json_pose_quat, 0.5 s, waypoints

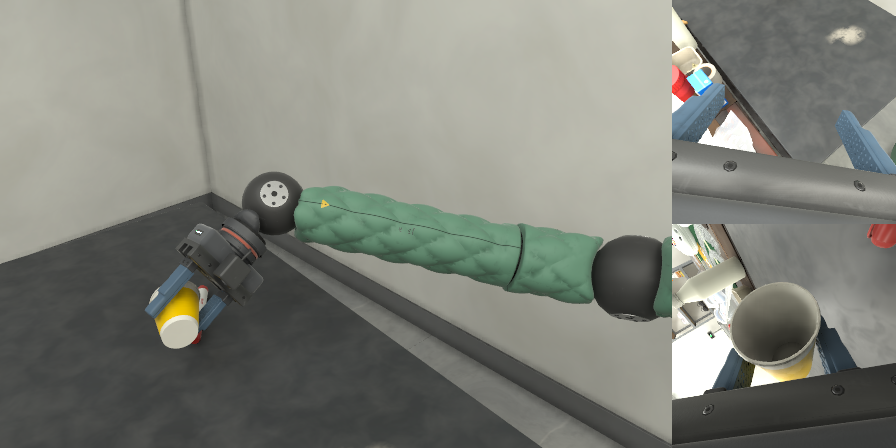R 976 -523 830, 58 64 -50, -47 -24 -85, 52. L 912 32 1004, 6 -81 -58, -97 10 -23, 110. Camera 679 179 1326, 10 -89 -45, -100 -8 -5
{"right": {"position": [0.976, -0.523, 0.830], "rotation": [0.480, -0.775, 0.389, -0.134], "gripper": 0.052}, "left": {"position": [0.912, 0.032, 1.004], "rotation": [0.261, 0.558, -0.693, 0.375], "gripper": 0.110}}

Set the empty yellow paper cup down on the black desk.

{"right": {"position": [0.973, -0.510, 0.831], "rotation": [0.394, -0.840, 0.276, -0.251], "gripper": 0.051}, "left": {"rotation": [0.261, 0.558, -0.692, 0.375]}}
